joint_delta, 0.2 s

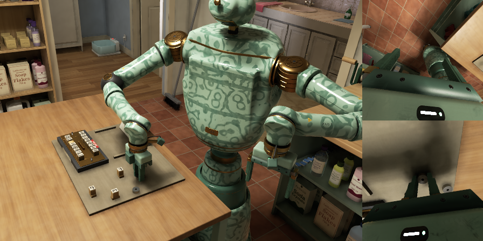R joints 68 32 -84 99 96 -101 -63, 443 -133 25, -1 0 -100, 33 94 0, 24. L joints 77 70 -70 121 123 -116 89, 396 322 182, 0 0 -100, 0 -100 0, 110. Torso joints 348. Base. Camera 1166 506 799, -73 -47 -49, -56 83 4

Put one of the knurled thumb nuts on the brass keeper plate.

R505502500506506496506488 B500500500
